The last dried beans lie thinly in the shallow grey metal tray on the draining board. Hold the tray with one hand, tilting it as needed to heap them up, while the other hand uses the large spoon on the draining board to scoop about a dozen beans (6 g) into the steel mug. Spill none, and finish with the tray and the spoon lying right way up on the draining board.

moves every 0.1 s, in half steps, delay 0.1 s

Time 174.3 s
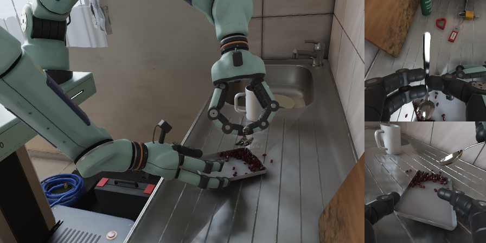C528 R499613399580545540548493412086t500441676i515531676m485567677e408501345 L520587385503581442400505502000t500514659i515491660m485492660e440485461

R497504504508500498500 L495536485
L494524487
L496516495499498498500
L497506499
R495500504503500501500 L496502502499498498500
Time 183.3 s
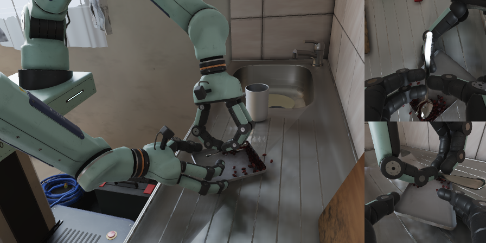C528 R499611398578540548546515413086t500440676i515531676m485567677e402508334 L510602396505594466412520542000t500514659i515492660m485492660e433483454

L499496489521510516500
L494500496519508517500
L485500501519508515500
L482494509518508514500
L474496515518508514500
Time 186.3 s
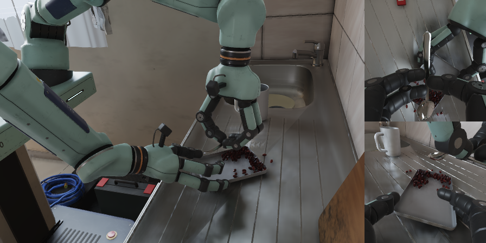C528 R499613399580544541547496412086t500441676i515531676m485567677e407504341 L510594391486599491418494557000t500514659i515492661m485493660e438505445

hold
hold
hold
hold
hold
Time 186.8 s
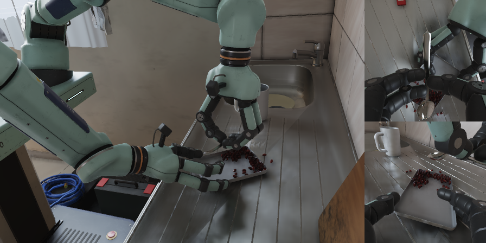C528 R499613399580544541547496412086t500441676i515531676m485567677e407504341 L510594391486599491418494557000t500514659i515492661m485493660e438505445

hold
hold
hold
hold
hold
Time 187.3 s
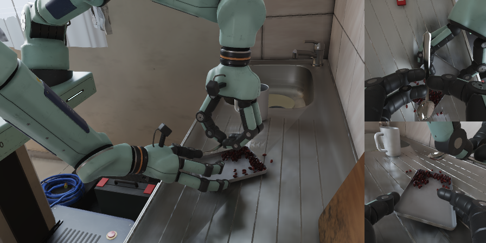C528 R499613399580544541547496412086t500441676i515531676m485567677e407504341 L510594391486599491418494557000t500514659i515492661m485493660e438505445

R494500505
R489500505
R484500508
R478498509 L474530537505496506500
R472498511503498501500 L474528533501492506500
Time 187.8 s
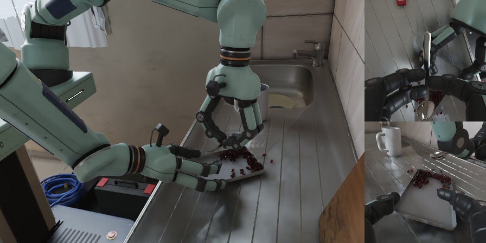C528 R497613400580544541547496412086t500441676i515531676m485567677e407504341 L510594391486599491418494557000t500514659i515492661m485493660e438505445

R470498512 L476524527497488504500
R475500512503500501500 L477520520492486502500
R477502511 L481514511485482501500
R484502508502500499500 L485508505481480498500
R490502507 L491500500479478497500
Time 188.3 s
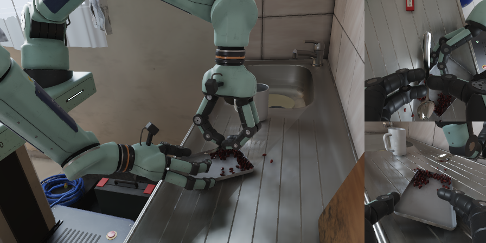C528 R492613401580544541547497412086t500441676i515531676m485567677e406502341 L509595390489597479413501548000t500514659i515492661m485493660e436497446

L491498495479478497500
L493498495479480497500
R495500504 L493498495478480495500
L493500495478478495500
L493502495479478497500
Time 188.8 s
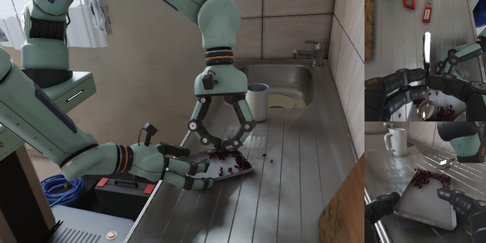C528 R491613402580544541547497412086t500441676i515531676m485567677e406503341 L508595388497591460405510530000t500514659i515492661m485493660e434486453

L491502495479480497500
L492502497480482496500
L492500497483484497500e527530505
L493500499488488499500
L495500498493492499500
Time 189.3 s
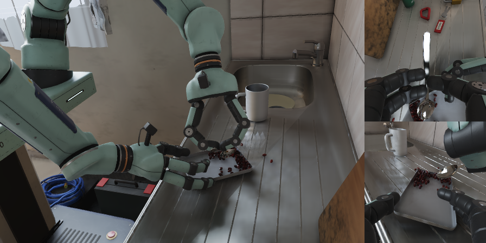C528 R491613402580544541547497412086t500441676i515531676m485567677e406503341 L507595386508583445402516510000t500514659i515492661m485493660e435479461

L496502500
hold
hold
hold
hold
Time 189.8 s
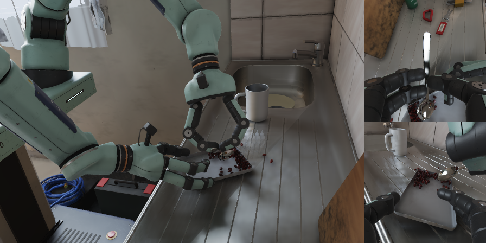C528 R491613402580544542547497412086t500441676i515531676m485567677e406503341 L507595385509582444402516509000t500514659i515492661m485493660e435479461

hold
hold
hold
hold
hold
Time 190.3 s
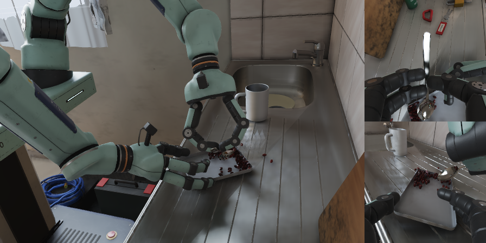C528 R491613402580544542547497412086t500441676i515531676m485567677e406503341 L507595385509582444402516509000t500514659i515492661m485493660e435479461

hold
hold
hold
hold
hold
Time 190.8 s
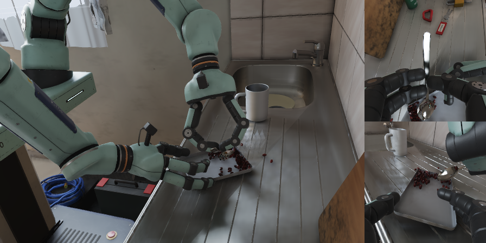C528 R491613402580544542547497412086t500441676i515531676m485567677e406503341 L507595385509582444402516509000t500514659i515492661m485493659e435479461

hold
hold
hold
hold
hold
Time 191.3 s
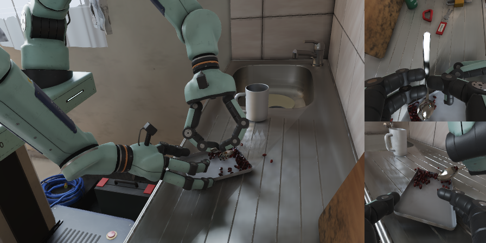C528 R491613402580544542547497412086t500441676i515531676m485567677e406503341 L507595385509582444402516509000t500514659i515492661m485493659e435479461

hold
hold
hold
hold
hold
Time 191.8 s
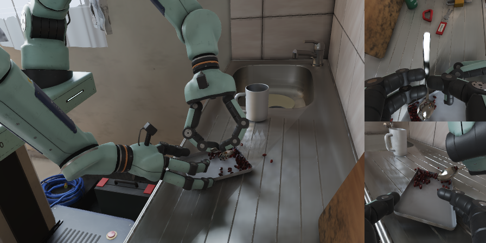C528 R491613402580544542547497412086t500441676i515531676m485567677e406503341 L507595385509582444402516509000t500514659i515492661m485493660e435479461

Li500502499
hold
hold
hold
hold
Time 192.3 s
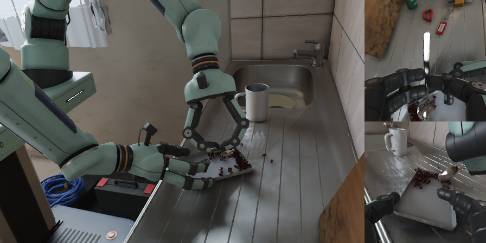C528 R491613402580544542547497412086t500441676i515531676m485567677e406503341 L507595385509582444402516509000t500514659i515492661m485493659e435479461

hold
hold
hold
hold
hold
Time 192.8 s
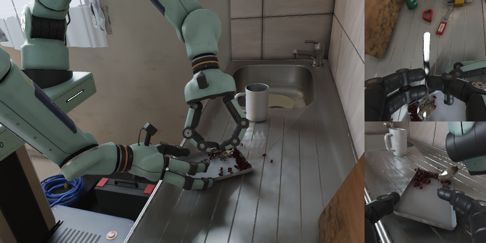C528 R491613402580544542547497412086t500441676i515531676m485567677e406503341 L507595385509582444402516509000t500514659i515492661m485493659e435479461

hold
hold
hold
hold
hold
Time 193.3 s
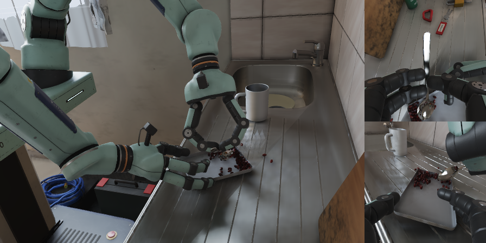C528 R491613402580544542547497412086t500441676i515531676m485567677e406503341 L507595385509582444402516509000t500514659i515492661m485493660e435479461

hold
hold
hold
hold
hold
